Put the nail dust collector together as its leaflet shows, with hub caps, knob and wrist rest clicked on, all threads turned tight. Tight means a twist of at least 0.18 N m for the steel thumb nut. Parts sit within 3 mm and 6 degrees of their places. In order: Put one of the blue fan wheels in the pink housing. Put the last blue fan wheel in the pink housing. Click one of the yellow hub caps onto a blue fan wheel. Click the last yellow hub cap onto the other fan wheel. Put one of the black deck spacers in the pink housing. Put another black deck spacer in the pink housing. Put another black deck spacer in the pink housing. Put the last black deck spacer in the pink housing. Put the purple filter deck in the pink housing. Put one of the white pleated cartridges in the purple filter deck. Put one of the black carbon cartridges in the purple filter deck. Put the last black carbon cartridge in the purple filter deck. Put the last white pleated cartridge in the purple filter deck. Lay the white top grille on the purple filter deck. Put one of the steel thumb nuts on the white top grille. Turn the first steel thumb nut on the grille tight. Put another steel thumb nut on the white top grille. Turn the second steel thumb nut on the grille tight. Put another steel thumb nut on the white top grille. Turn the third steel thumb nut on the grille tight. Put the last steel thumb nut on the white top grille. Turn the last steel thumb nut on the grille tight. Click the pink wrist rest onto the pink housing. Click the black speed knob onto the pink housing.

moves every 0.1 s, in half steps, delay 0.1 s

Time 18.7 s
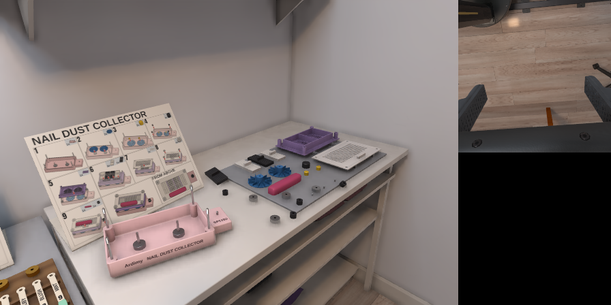C523 R566553269500600500576500566110e479468272

hold
B500497500
B500489500
B500478500
B500468500
B500459500
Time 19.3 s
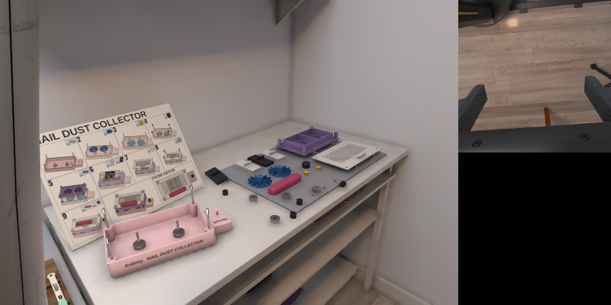C523 R572553274500600500576500566110e486468278

B500451500
B500444500
B500439500
B500435500
B500435500
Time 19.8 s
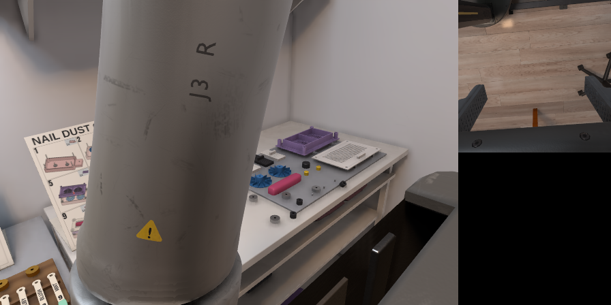C523 R596553295500600500576500566110e510468299

B500435500
B500437500
B500441500
B500447500
B500454500
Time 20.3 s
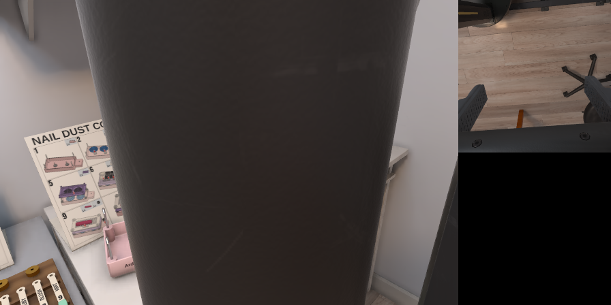C523 R622553317500600500576500566110e535468321

B500463500
B500472500
B500482500
B500492500
hold
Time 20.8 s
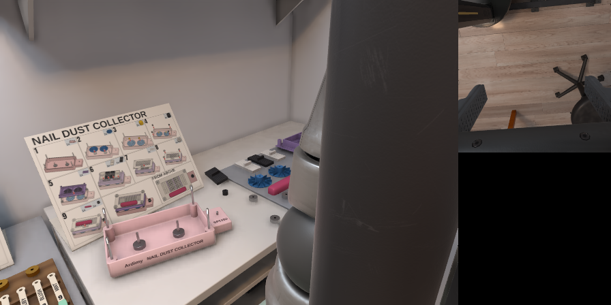C523 R632553326500600500576500566110e546468330

hold
hold
hold
R484506518500500500460
R467512543500500500460
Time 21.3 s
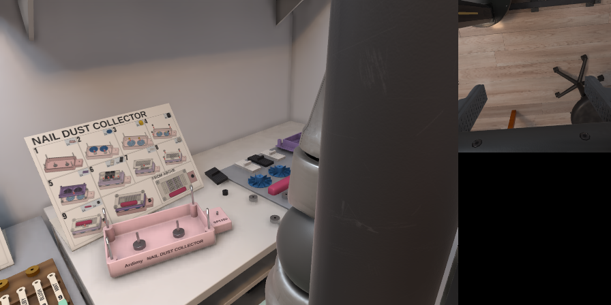C523 R631553327500600500576500565110e544467329

R446518568500500500460
R433526586500500500460
R424530595500500500468
R420530599
R420528599
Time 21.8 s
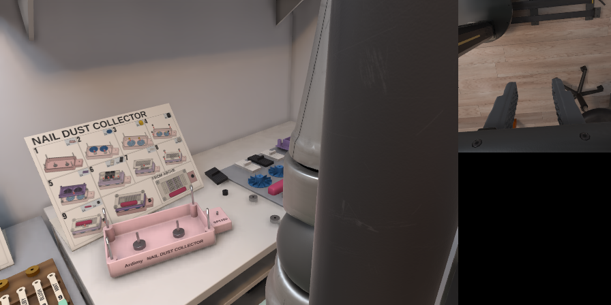C523 R613560351500600500576500565038e533466325

R420528599
R423530599
R423530599
R420530599
R420530599
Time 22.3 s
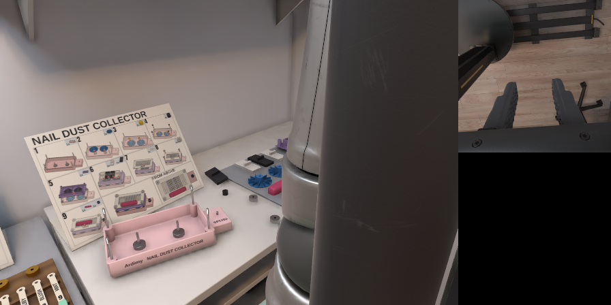C523 R591569379500600499576500565038e531466327

R420530599
R422530600
R422528600
R422528600
R423530599
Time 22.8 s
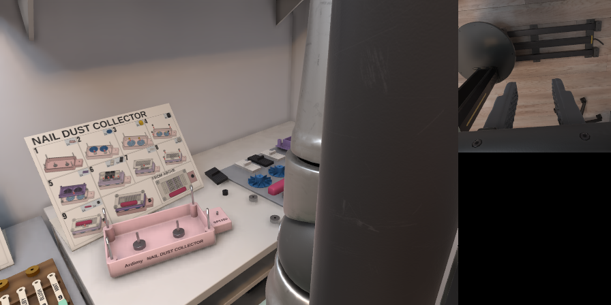C523 R569577407500600499576500565038e533467341

R422530600e508518569
R422530600
R423530599
R422530600
R423530599
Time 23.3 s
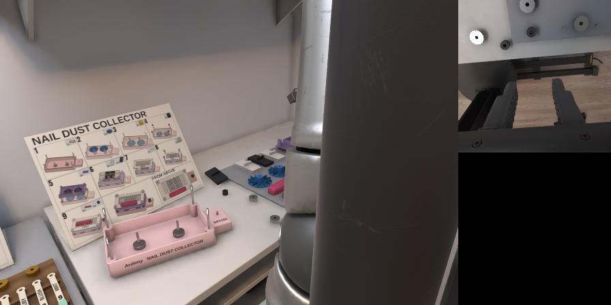C523 R547585435500600499576500565038e534474363

R423530599
R423530599
R423530599
R424534597
R435546585
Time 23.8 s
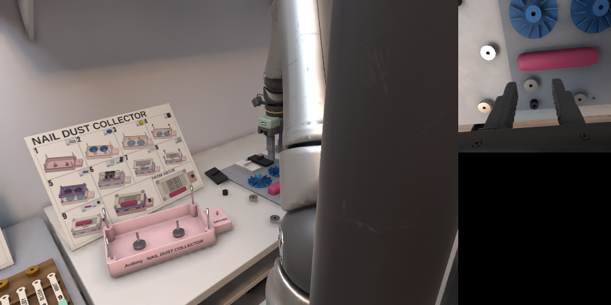C523 R526594462500600499576500565038e527488385

R448556567
R469554540
R490546518
R500526506
hold
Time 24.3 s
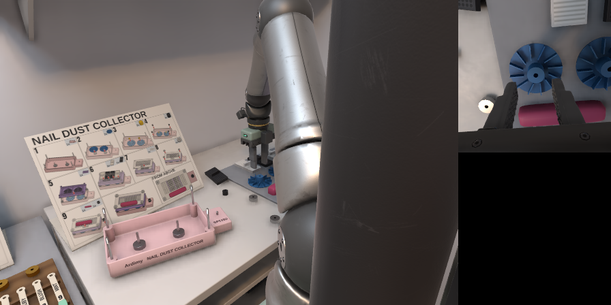C523 R518607472500600500576500565038e523499396

hold
hold
R503518500
R503532500
R503538500
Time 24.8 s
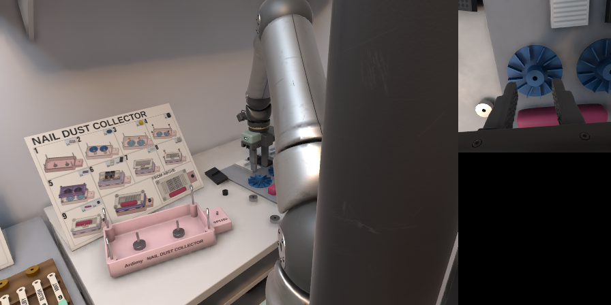C523 R518610472500600500576500565038e524501398

R501534499
R501530499
R500524500
R500512500
R500504500
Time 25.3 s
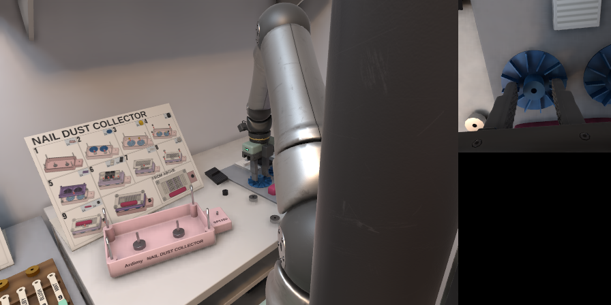C523 R519617472500600500576500565038e524504400

hold
R500500500500500500462
hold
hold
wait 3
R500478500
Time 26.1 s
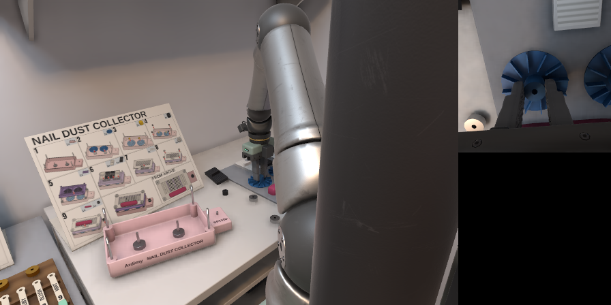C523 R519617472500600500576500565023e524504400

R497452497
R486426486
R471414473
R446428449
R425454428
